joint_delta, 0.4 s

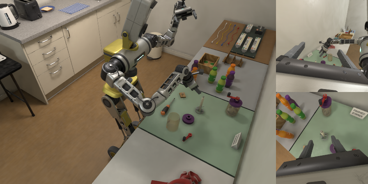R joints 71 11 -66 99 -126 79 35, 477 99 238, 40 46 -79, 71 -70 -5, 60. L joints 4 63 74 117 -44 87 -24, 244 348 539, 60 -80 -7, -78 -56 -28, 110. Torso joints 397. Base. Camera 701 -888 1079, -41 61 -68, 83 56 0

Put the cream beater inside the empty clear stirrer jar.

R512358441293466497505500 L500500500501500499500500 B500500500
